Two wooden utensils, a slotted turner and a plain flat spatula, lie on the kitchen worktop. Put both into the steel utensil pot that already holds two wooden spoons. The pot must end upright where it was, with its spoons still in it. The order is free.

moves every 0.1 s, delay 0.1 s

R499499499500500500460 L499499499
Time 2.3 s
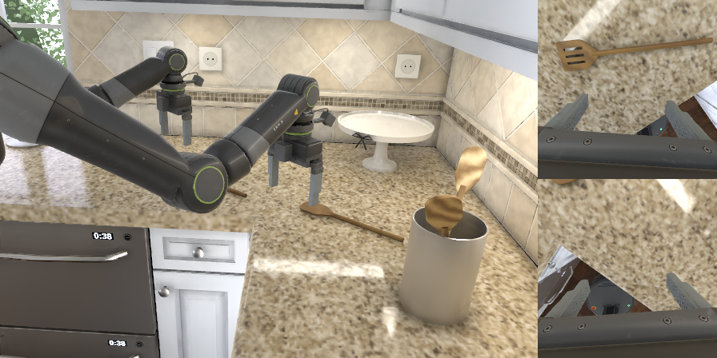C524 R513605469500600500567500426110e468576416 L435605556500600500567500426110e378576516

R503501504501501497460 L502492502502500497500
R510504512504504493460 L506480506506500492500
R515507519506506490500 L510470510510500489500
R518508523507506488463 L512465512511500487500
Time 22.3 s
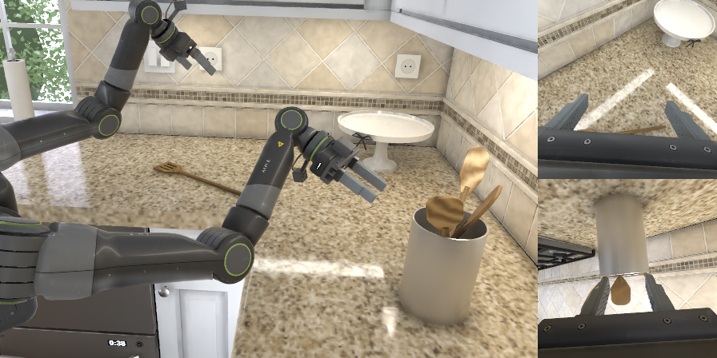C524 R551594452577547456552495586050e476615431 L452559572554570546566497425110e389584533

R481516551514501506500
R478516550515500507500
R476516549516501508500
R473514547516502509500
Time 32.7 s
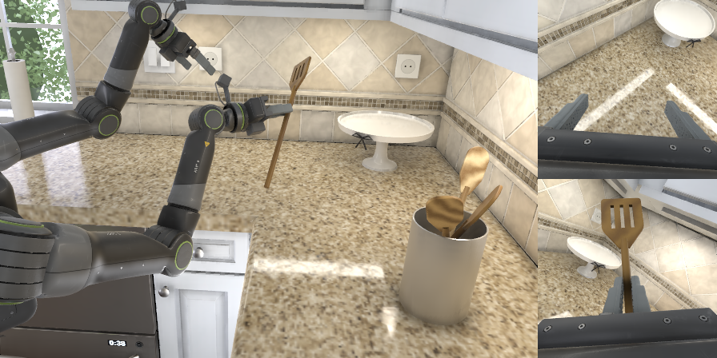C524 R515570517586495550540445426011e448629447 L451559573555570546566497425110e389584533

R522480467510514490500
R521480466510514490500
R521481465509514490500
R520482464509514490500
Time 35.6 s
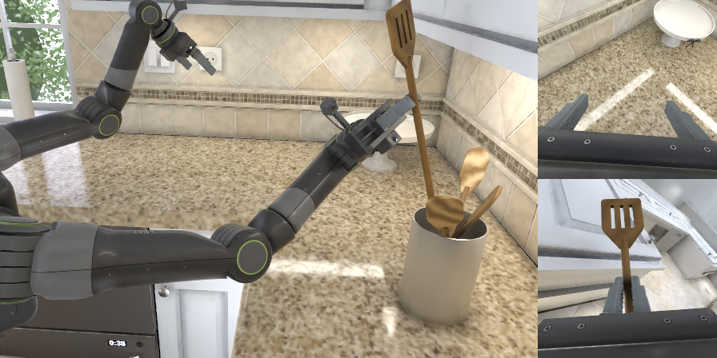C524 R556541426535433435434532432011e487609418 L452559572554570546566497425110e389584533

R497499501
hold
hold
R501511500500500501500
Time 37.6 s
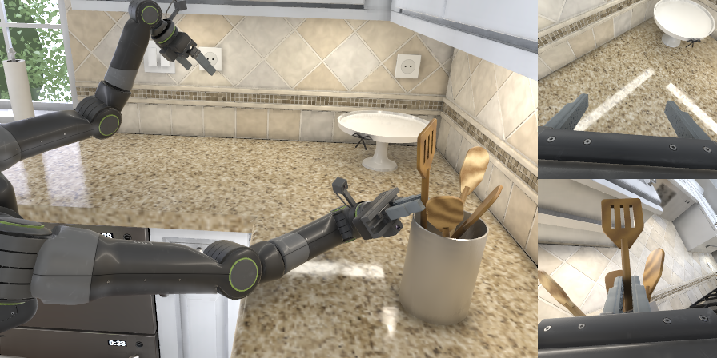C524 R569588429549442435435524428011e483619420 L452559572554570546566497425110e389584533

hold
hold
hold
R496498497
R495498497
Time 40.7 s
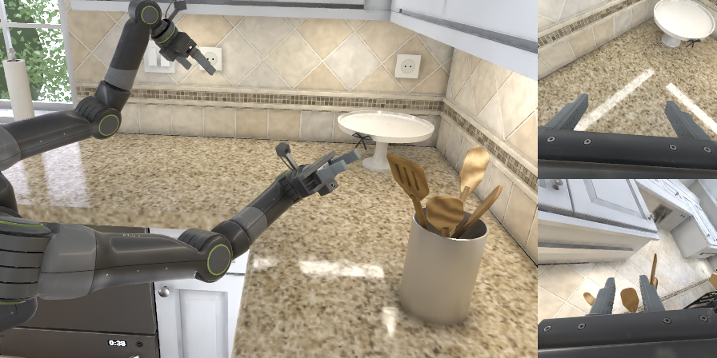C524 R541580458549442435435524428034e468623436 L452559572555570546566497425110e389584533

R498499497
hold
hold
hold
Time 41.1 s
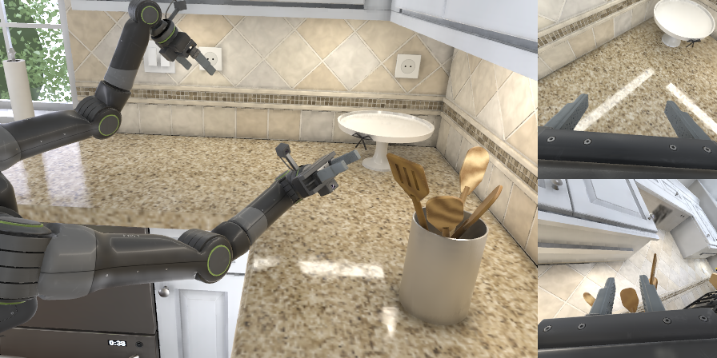C524 R540580457549442435435524428034e468623436 L452559572555570546566497425110e389584533

hold
hold
hold
hold
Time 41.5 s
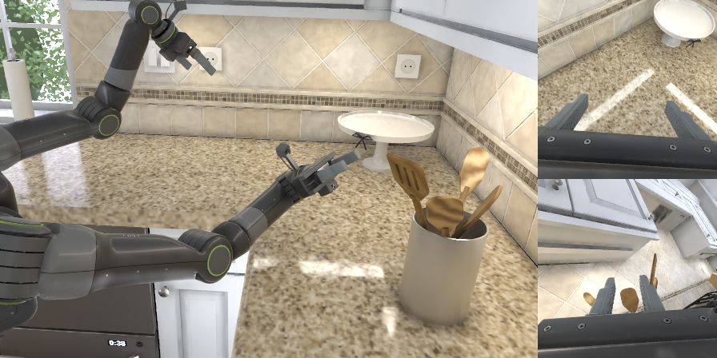C524 R540580457549442435435524428034e468623436 L452559572554570546566497425110e389584533

hold
hold
hold
hold
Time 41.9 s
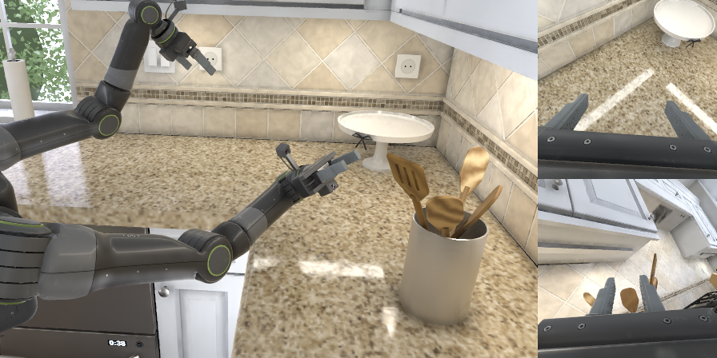C524 R540580457549442435435524428034e468623436 L452559572555570546566497425110e389584533

done
